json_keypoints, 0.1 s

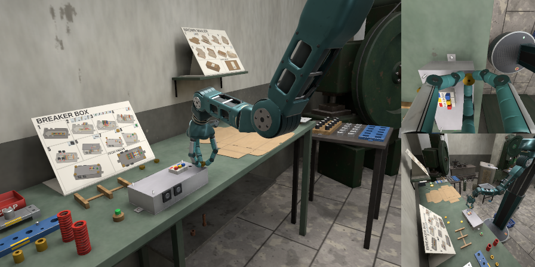R 537 -191 84, 0 0 -100, -81 59 0, 19, tips 0 -16 152, 16 9 152, -16 9 152. Base. Camera 40 539 433, 54 -80 -27, -83 -55 -6
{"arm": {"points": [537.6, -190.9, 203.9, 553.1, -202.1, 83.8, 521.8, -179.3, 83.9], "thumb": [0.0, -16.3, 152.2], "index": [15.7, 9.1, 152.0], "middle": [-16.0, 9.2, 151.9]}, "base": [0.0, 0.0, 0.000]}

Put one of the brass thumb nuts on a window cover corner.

{"arm": {"points": [537.8, -190.9, 202.8, 547.1, -197.7, 82.8, 527.9, -183.7, 82.9], "thumb": [0.0, -8.2, 149.1], "index": [4.7, 4.6, 147.0], "middle": [-4.1, 4.3, 146.1]}, "base": [0.1, 0.0, 0.000]}
